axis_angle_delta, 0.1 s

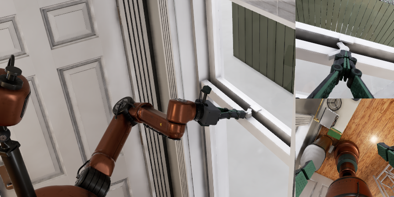R 558 -116 1459, 0 0 -100, 0 -100 0, 138. L 481 630 1518, 65 64 -40, 70 -71 0, 0. Camera 766 -618 2385, -40 76 -51, 91 39 -13

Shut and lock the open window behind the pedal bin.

right position: -0.1 0.1 0.0; rotation: -0.56 -0.77 0.31 0.1
left position: -1.6 2.5 -0.1; rotation: -0.22 0.25 0.94 0.4; gripper: 0.0
